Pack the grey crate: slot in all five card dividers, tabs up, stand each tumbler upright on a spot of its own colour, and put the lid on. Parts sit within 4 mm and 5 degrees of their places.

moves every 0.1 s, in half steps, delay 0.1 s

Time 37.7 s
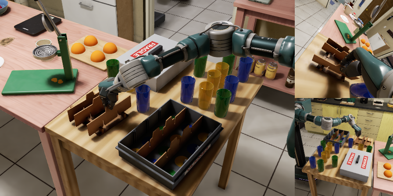C539 R464688472495600507430492571000t514540624i524551626m504552624r490542557l480538554e557634490

R503420497
R508406497500496500500e504450510
R515400493500490500500e512446517
R528410491501480499500
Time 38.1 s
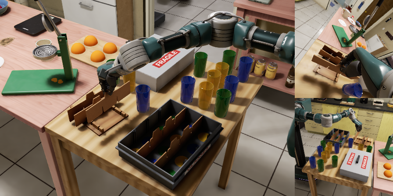C539 R465670472495600506429492570000t514540624i524551626m504552624r490542557l480538554e558627492

R538430489501472499500
R545452488501466499500
R549470486501464499500
R551486485501462499500
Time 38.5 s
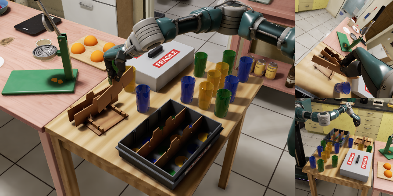C539 R473657470494600506416492554000t514540624i524551626m504552624r490542557l480538554e564619499

R552494486501462499500
R552502486501462499500e552506539
R551506485501464499500e552502536
R549506486501464499500
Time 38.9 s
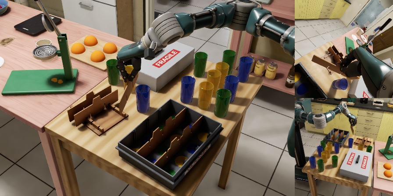C539 R483657467493600506405492529000t514540624i524551626m504552624r490542557l480538554e575620507

R549506486501462499500
R552508486501462499500
R552508486500462500500
R552508486500464500500
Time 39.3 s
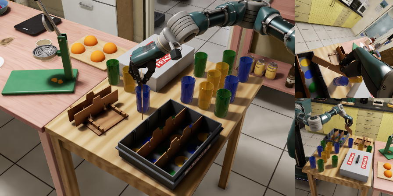C539 R495658464492600504400492498000t514540624i524551626m504552624r490542557l480538554e588622515

R551508488501464499500
R551508485501462499500
R551506485500462500500
R552508486500462500500
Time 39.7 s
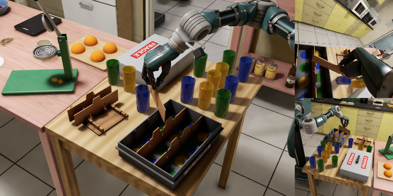C539 R504660462491600503403492475000t514540624i524551626m504552624r490542557l480538554e595624518

R551508488501462499500
R549508486501462499500
R549508486501464501500e541502509
R552512486501464501500
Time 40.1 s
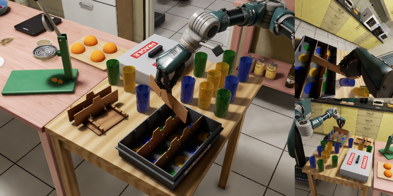C539 R515662460491600501414493450000t514540624i524551626m504552624r490542557l480538554e604626520

R552514486500462500500
R549520486501464499500
R544524489501468499500
R532532489500476500500
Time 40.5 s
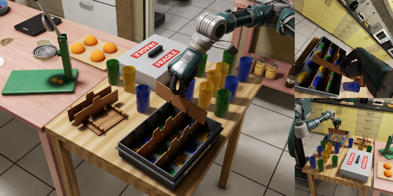C539 R525665457490600500430493429000t514540624i524551626m504552624r490542557l480538554e611627522

R518534493500486500500
R510524496500494500500
hold
R500500497
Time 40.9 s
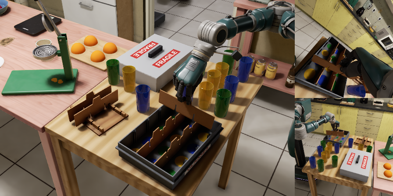C539 R529671457490600498437493423000t514540624i524551626m504552624r490542557l480538554e615630522

hold
hold
hold
R497506497500508497500
R494512497500514497500
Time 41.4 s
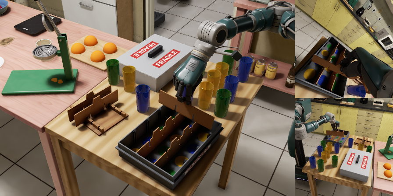C539 R529671457490600498437492423000t514540624i524551626m504552624r490542557l480538554e615630522

R496514496
R500510497500504500500
R501508496
R500510497
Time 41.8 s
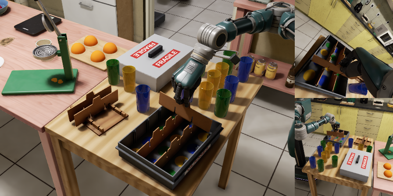C539 R528673456492600499432493427000t514540624i524551626m504552624r490542557l480538554e614631522

R500514497
R503516497
R504514496
R506510494
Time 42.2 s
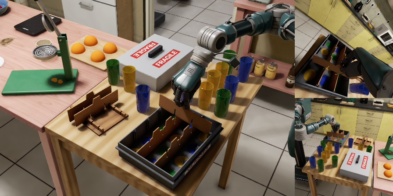C539 R528676456492600499432493427000t514540624i524551626m504552624r490542557l480538554e614632521

R503510494499500499500
R500510497497500494500
R496512501496500493500
R494512503494500492500
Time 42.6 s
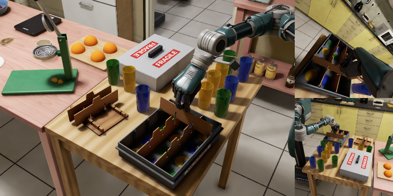C539 R529679456493600497431493428000t514540624i524551626m504552624r490542557l480538554e614633521

R496508501
hold
hold
hold
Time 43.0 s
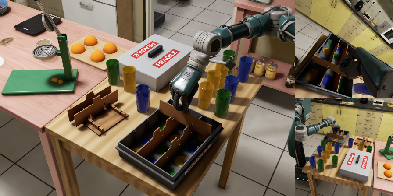C539 R528680457497600495431494428000t514540624i524551626m504552624r490542557l480538554e613634521

R500508497
R499518499500500497500e497500500
R499528499
R499532499
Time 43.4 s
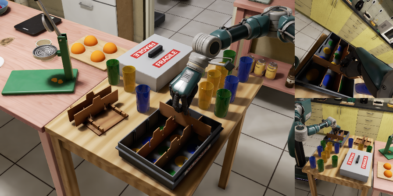C539 R528683457498600494431495428000t514540624i524551626m504552624r490542557l480538554e613635521

R501536499
R501534499
R500528497
R501520496
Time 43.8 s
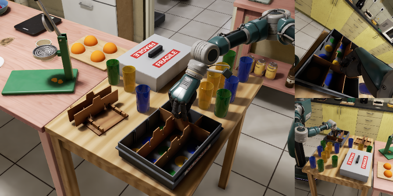C539 R528690457498600494431495428000t514540624i524551626m504552624r490542557l480538554e613637521

R503510497
R501502499
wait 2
R500500497t502517494i497491496m500494497l500499500
Rt499500500i500499500m500499500l500500501
Rt500499500i500501500m500501500l500501500
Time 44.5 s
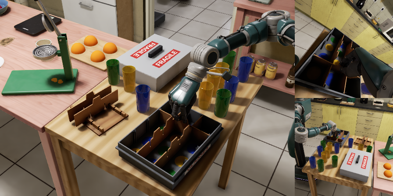C539 R528692457498600494431495428000t514539624i524551626m504553624r490542557l479538554e613638520

Rt500499500i500502500m500502500l500501500
Rt500499499i501505501m500502499
R501500499t500498500i500503500m500503500
Rt501492499i500513499m500509500r500499502l501500502
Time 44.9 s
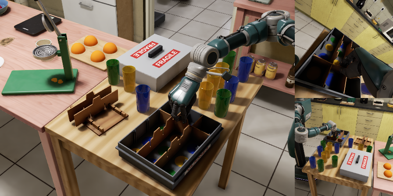C539 R528692457498600495431495428002t514536624i524552626m504555624r490542557l479539554e613638520

R500494497t501486500i500521497m501515501r500498506l500500503
R500474497t501489500i499520497m502512501l500500503
R500450497t501494500i500510499l500500503
R487444502500508500500i500501501r500500502l500500503
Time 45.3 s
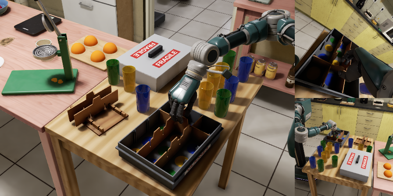C539 R528689457498600495431495428030t514525624i524571624m505568625r490540562l479539557e613638521

R472450506500518500500r500500502
R454462514501528501500i500498501r500500502
R442474517501534501500r500500502e472484498
R437484520500538500500r500500502e467486496
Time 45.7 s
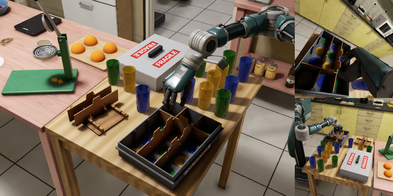C539 R521679460497600495421495439030t515524624i524570625m506569625r490540564l478539559e610634521

R437490520501538501500
R437496520501538501500
R435498518500540503500
R434500520500540503500
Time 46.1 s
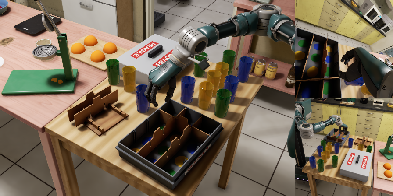C539 R507678464496600497407495463030t515524624i524569625m506569625r490540566l478539559e602632519

R435502521501540501500
R437504520501540501500
R437504520501538501500
R437504520501538501500e446498476
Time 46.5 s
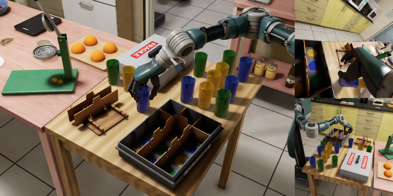C539 R493678469494600498401494491030t515524624i524569625m506569625r490540566l478539559e592633516

R434506520501540501500
R434506520501540501500
R437506520501538501500
R437506520501538501500
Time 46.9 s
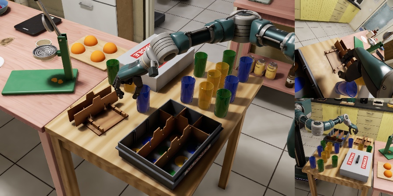C539 R479680474494600501402494519030t515524624i524569625m506569625r490540566l478539559e581634510

R437506520501540501500
R435506518501540501500
R434506520504540501500e437494445
R435508521503538500500
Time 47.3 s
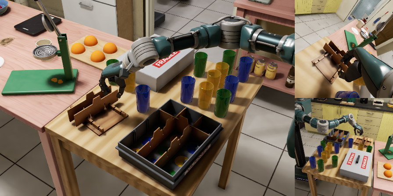C539 R465681479494600503411493546030t515524624i524569625m506569625r490540566l478539559e569635502

R437506520501538501500
R449506515501532501500
R462504511501524501500
R480502506
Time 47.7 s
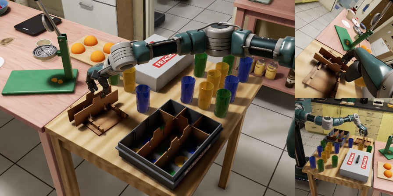C539 R453683483495600505425493566030t515524624i524569625m506569625r490540566l478539559e556634489

R494500500501504501500
hold
hold
R501514496t500502500i500497500m500497500
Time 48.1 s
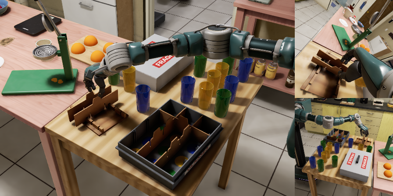C539 R452683484494600506428492569030t515524624i524569625m506569625r490540566l478539559e554634485

R501530496t500504500i500495500m500495500
R501536496i500495500
R501532496t500504500i500494500m500495500
R501520496t500503500i500494500m500495500
